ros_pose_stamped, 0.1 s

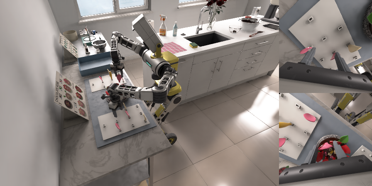R 339 -141 167, -4 0 -100, -71 70 3, 50. L 467 239 124, -1 0 -100, -75 -67 1, 64. Base. Camera 569 965 895, -27 -71 -65, -92 39 -5
right_pose: {position: {x: 0.3387, y: -0.1408, z: 0.1674}, orientation: {x: 0.384, y: -0.923, z: -0.009, w: 0.018}}
right_gripper: {position: 0.0495}
left_pose: {position: {x: 0.4667, y: 0.2388, z: 0.1236}, orientation: {x: 0.913, y: -0.408, z: -0.006, w: 0.001}}
left_gripper: {position: 0.0637}
base: {forward: 0.0000, left: 0.0000, turn_left: 0.000}

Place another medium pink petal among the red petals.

right_pose: {position: {x: 0.3424, y: -0.1048, z: 0.1674}, orientation: {x: 0.231, y: -0.973, z: -0.006, w: 0.019}}
right_gripper: {position: 0.0457}
left_pose: {position: {x: 0.4845, y: 0.2719, z: 0.1226}, orientation: {x: 0.971, y: -0.239, z: -0.004, w: -0.002}}
base: {forward: -0.0001, left: 0.0000, turn_left: 0.000}
